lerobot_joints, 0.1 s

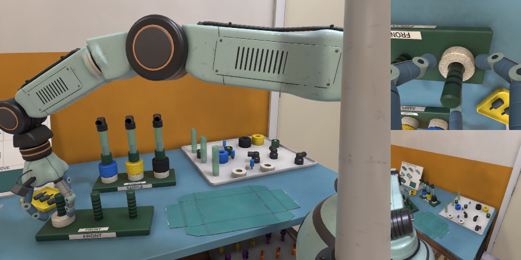R joints -45 70 42 -10 70 19, 476 465 58, 0 -13 -99, 86 50 -7, 57, tips 0 -37 146, 31 18 146, -32 19 146. Torso joints 307. Base. Camera -154 449 406, 82 -50 -28, -53 -85 -3
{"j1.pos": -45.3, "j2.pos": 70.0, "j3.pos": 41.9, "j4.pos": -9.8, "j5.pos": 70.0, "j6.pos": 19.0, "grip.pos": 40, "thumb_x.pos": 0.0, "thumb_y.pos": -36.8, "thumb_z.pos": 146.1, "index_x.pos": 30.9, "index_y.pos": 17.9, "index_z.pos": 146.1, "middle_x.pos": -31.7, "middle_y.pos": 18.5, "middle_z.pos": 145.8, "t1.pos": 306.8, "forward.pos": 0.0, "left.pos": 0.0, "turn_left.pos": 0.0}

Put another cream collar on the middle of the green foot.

{"j1.pos": -45.5, "j2.pos": 66.3, "j3.pos": 43.6, "j4.pos": -9.7, "j5.pos": 72.0, "j6.pos": 18.8, "grip.pos": 36, "thumb_x.pos": 0.0, "thumb_y.pos": -35.2, "thumb_z.pos": 146.2, "index_x.pos": 29.7, "index_y.pos": 17.3, "index_z.pos": 145.9, "middle_x.pos": -29.6, "middle_y.pos": 17.3, "middle_z.pos": 145.9, "t1.pos": 306.8, "forward.pos": 0.0, "left.pos": -0.1, "turn_left.pos": 0.0}
